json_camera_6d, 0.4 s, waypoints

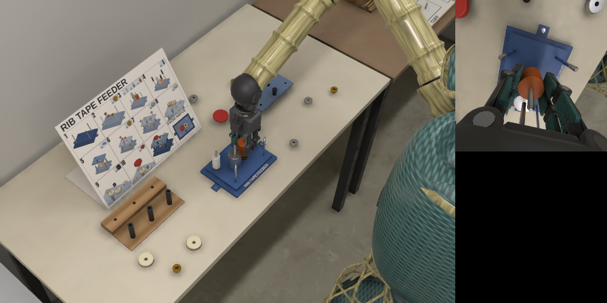R 50 -25 1806, 0 62 78, 76 51 -40, 38. Base. Camera 1486, 0 -63 -78
{"arm": {"position": [0.050, -0.025, 1.806], "rotation": [0.651, -0.593, 0.474, 0.759, 0.512, -0.402], "gripper": 0.038}, "base": [0.000, 0.000, 0.000]}

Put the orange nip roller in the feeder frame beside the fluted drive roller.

{"arm": {"position": [0.051, -0.019, 1.814], "rotation": [0.646, -0.591, 0.483, 0.763, 0.505, -0.402], "gripper": 0.024}, "base": [0.000, 0.000, 0.001]}
